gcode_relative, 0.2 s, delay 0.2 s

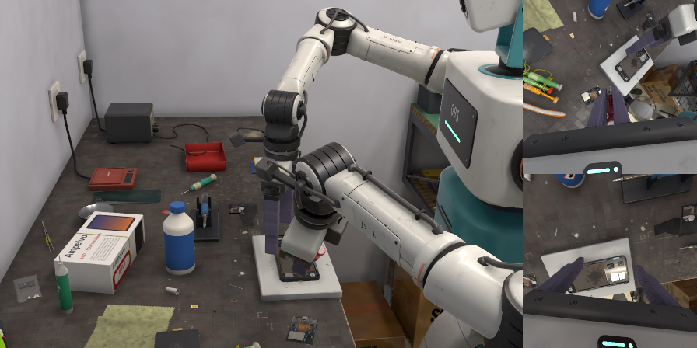R 434 -86 52, 0 -1 -100, -21 -98 1, 113. L 395 144 127, 7 -54 -84, -39 -79 47, 11. Base. Camera 432 973 646, 3 -91 -41, -100 -4 1

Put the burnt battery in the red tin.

T1 G91 G1 X-12.4 Y21.9 Z-4.6 A-0.2 B0.1 C4.6 S113.2
T2 G91 G1 X0.0 Y0.0 Z0.0 A0.0 B0.0 C0.0 S0.0
